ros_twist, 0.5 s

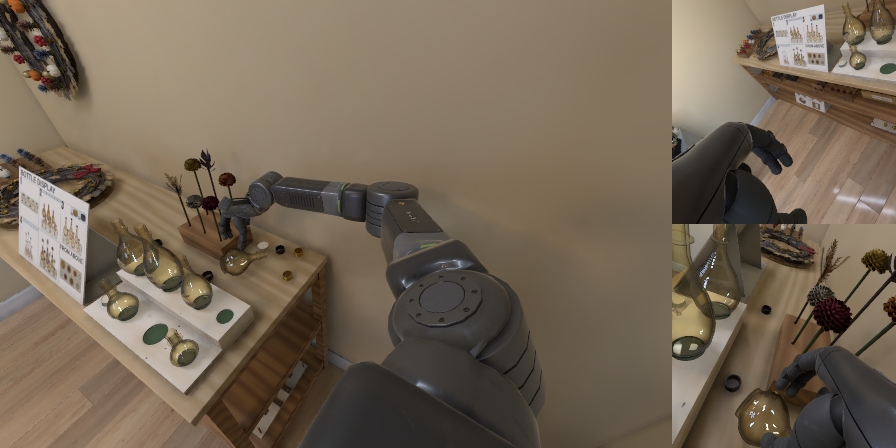R 596 -406 949, 6 28 -96, 99 -13 3, 45, tips 15 17 124, 23 77 125, 7 77 125, -10 40 66, -22 39 60. L 421 361 1224, 0 -1 -100, -92 38 0, 44, tips 15 -17 124, 24 -77 125, 6 -76 125, -10 -40 66, -21 -39 59. Base. Head -57 40. Camera 38 -72 1489, 42 -65 -64, -84 -54 0

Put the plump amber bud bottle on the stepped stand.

right_twist: {linear: {x: 0.015, y: -0.108, z: -0.128}, angular: {x: 0.20, y: 0.02, z: -0.37}}
right_gripper: {position: 0.045}
right_thumb: {thumb_x: 0.000, thumb_y: 0.000, thumb_z: 0.000}
right_index: {index_x: 0.000, index_y: 0.000, index_z: 0.000}
right_middle: {middle_x: 0.000, middle_y: 0.000, middle_z: 0.000}
right_ring: {ring_x: 0.000, ring_y: 0.000, ring_z: 0.000}
right_little: {little_x: 0.000, little_y: 0.000, little_z: 0.000}
left_twist: {linear: {x: 0.000, y: -0.001, z: 0.000}, angular: {x: 0.00, y: 0.00, z: 0.00}}
left_gripper: {position: 0.044}
left_thumb: {thumb_x: 0.000, thumb_y: 0.000, thumb_z: 0.000}
left_index: {index_x: 0.000, index_y: 0.000, index_z: 0.000}
left_middle: {middle_x: 0.000, middle_y: 0.000, middle_z: 0.000}
left_ring: {ring_x: 0.000, ring_y: 0.000, ring_z: 0.000}
left_little: {little_x: 0.000, little_y: 0.000, little_z: 0.000}
cmd_vel: {linear: {x: 0.000, y: 0.000}, angular: {z: 0.000}}
head: {pan: 0.00, tilt: 0.00}
